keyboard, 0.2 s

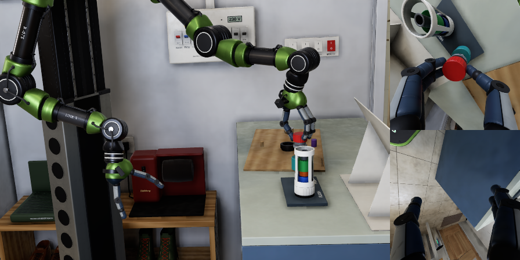R -204 622 1535, 55 83 -4, 78 -50 38, 126, tips 0 -75 146, 12 74 147, -12 74 147. L 303 452 1574, 15 97 -18, -64 23 73, 36, tips 0 28 145, 12 -24 146, -12 -26 146. Base. Camera 1500, -1 26 97, 100 5 0

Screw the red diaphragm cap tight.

L> d1 e24 x15
